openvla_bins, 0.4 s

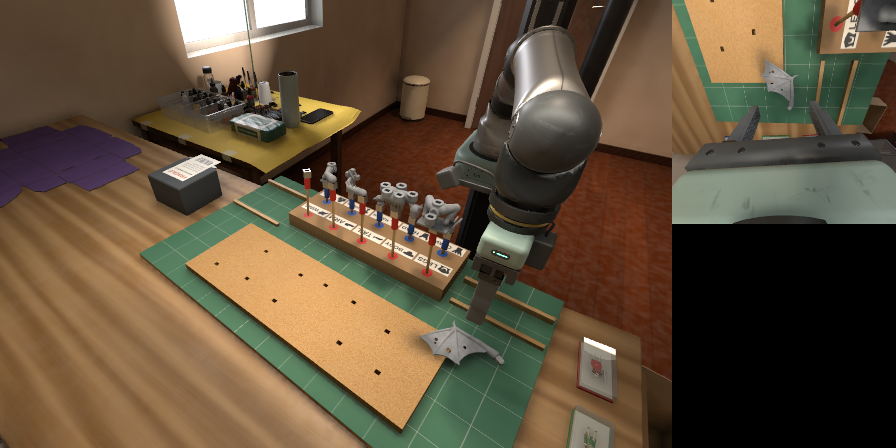R 199 94 469, -5 82 57, 56 -45 69, 71. Base. Camera 491, 0 -79 -61

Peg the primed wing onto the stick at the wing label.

124 174 152 128 128 128 166 128 128 128
